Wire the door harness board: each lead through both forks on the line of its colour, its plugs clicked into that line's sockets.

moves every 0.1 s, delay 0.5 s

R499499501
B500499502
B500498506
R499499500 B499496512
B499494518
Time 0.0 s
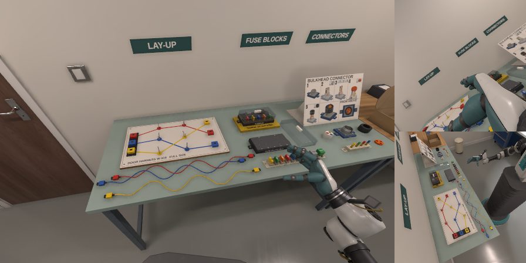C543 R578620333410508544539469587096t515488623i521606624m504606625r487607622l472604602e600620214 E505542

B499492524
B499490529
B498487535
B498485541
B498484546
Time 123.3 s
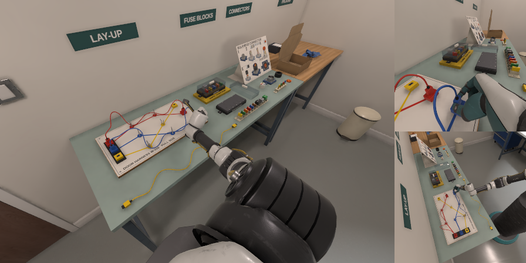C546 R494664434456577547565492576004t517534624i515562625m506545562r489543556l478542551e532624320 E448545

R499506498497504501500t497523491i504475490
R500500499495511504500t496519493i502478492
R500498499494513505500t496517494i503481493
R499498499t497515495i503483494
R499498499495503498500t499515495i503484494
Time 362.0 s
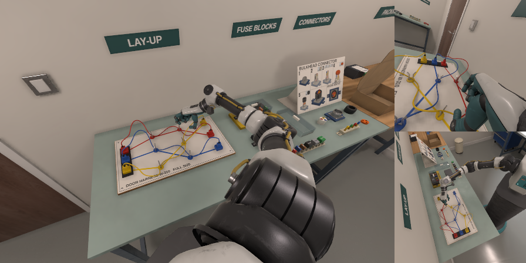C546 R483647394470593480406474521026t516518606i516575608m507544574r490540566l478539560e558597332 E448545

hold
R500498499501501499500t501505500i501495500
R501497501503504497500
R502497504505508494500i500495500
R504495507508512489500i500495500
R504495508510516486500t500501500
R503494509512517486500t500503500
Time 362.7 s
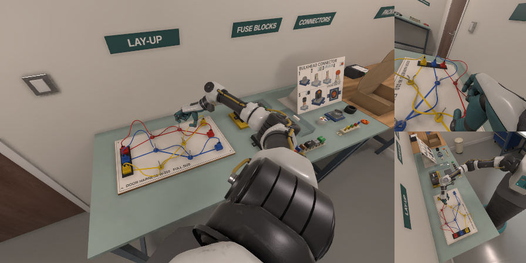C546 R483645394470593480406474521026t516518606i516575608m507544574r490540566l478539560e559594332 E448545

R502495509512517486500t500503500
R503500511512517486500t500501499i501498499
R504506513512517486500t500502500i500499500
R505514516512518485500t500501499i500498499
R505520517512518485500t500501500i499501500
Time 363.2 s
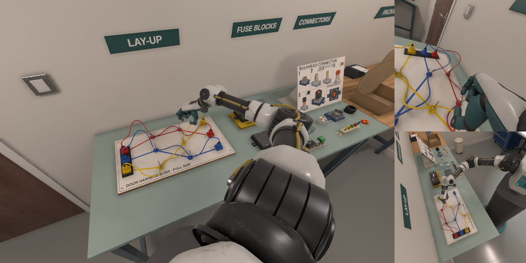C546 R485644398483598496408486536016t517524607i517567608m507544574r490540566l478539560e565588331 E448545

R504521515511516487500i500501500
R503517511509512489500
R503510506505507493500
hold
hold
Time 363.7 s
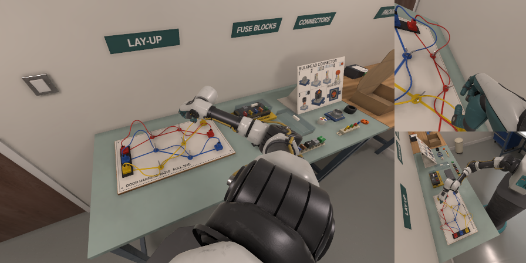C546 R488647406509598517420497560012t517527606i518565607m507544574r490540566l478539560e562601327 E448545

hold
hold
R497503500500504500500t500501500
R496509500500508500500
R494517501500511500500
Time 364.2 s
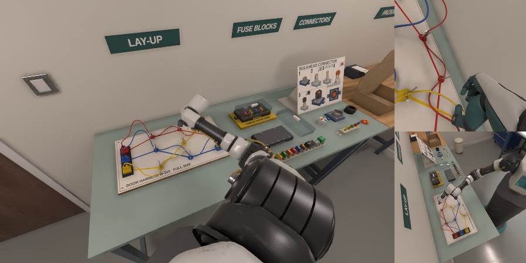C546 R491653411524594524429500571012t517527606i518566607m507544574r490540566l478539560e548617321 E448545

R495520502500512499500
R498520502500509499500
R502517502
R503511502
R503506501
